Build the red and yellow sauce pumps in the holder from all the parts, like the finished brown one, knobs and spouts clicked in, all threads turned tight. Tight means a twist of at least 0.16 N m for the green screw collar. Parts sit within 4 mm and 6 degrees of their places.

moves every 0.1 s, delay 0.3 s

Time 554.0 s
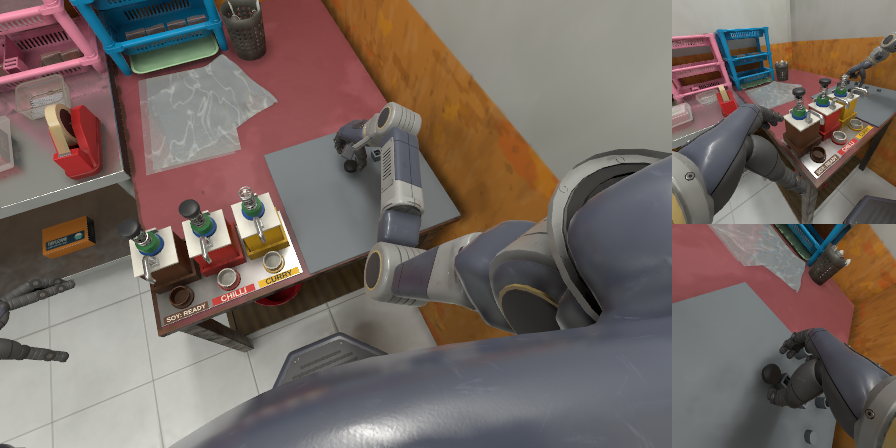C564 R510671383500600499439501579060t515509624i524584625m506584625r490540566l478539559e525620288 L384640273555579526508526404096t515512623i521394624m504394625r487393622l472396602e425622210 E478564

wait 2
R500507499t500505500i500495500m500495500
R500514499501500501500
R500515499t500505500i500495500m500495500
R501512499t500504500i500495500m500495500
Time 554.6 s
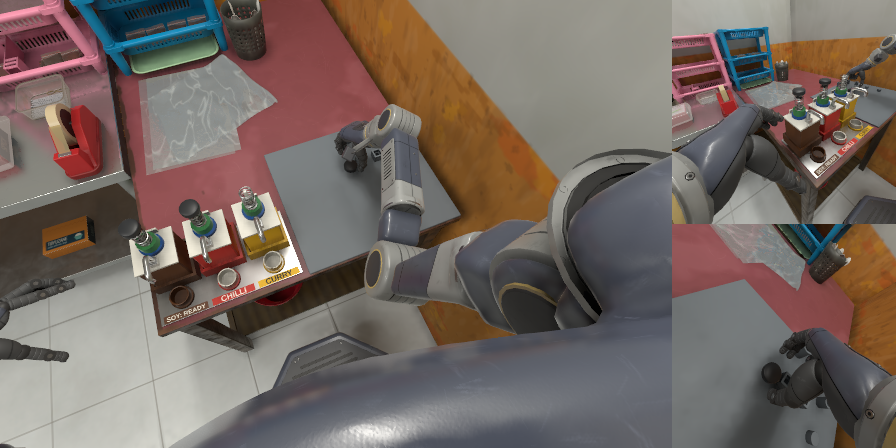C564 R510672384500600500439501579060t515509624i524584625m506584625r490540566l478539559e525620288 L384640273555579526508526404096t515512623i521394624m504394625r487393622l472396602e425622210 E478564

R501508499t500504500i500495500m500495500
R501504500t500504500i500495500m500495500
Rt500504500i500495500m500495500
Rt500504500i500495500m500495500
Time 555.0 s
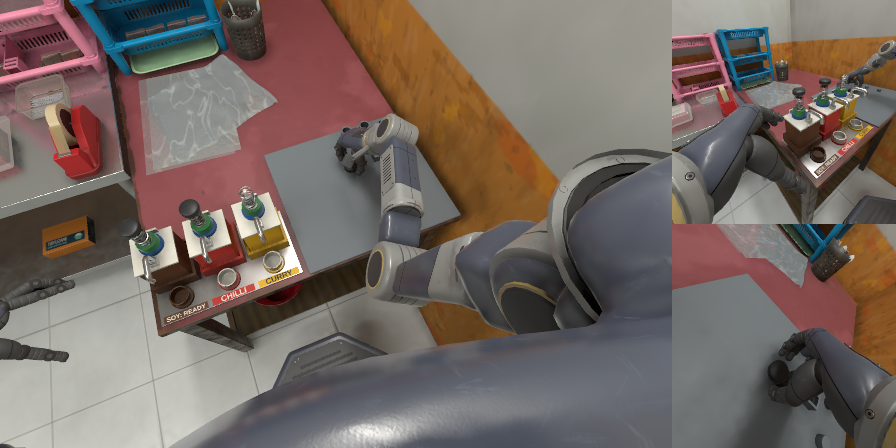C564 R510678384500600500439500579049t515514624i524579625m506579626r490540566l478539559e525621288 L384640273555579526508526404096t515512623i521394624m504394625r487393622l472396602e425622210 E478564

Rt500504500i500495500m500495500
R501500499t500504500i500495500m500495500
Rt500505500i500495500m500495500
Rt500500499i500499500m500494500
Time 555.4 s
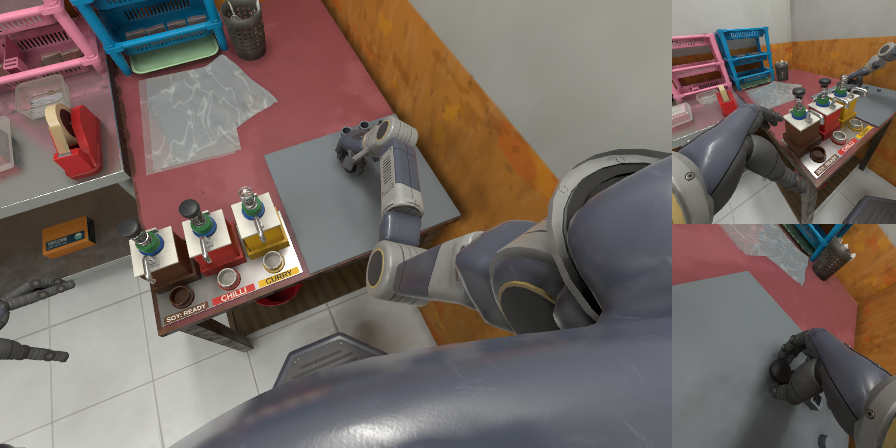C564 R510680384500600500439500579038t515519624i524572625m506572626r490540566l478539559e526620288 L384640273555579526508526404096t515512623i521394624m504394625r487393622l472396602e425622210 E478564

Rt500508498i499496499m500496498r500500499
Rt501518496i499492498m500493497r500500497l501500498
Rm500495497
R500498499m500494498r500500497l501501497
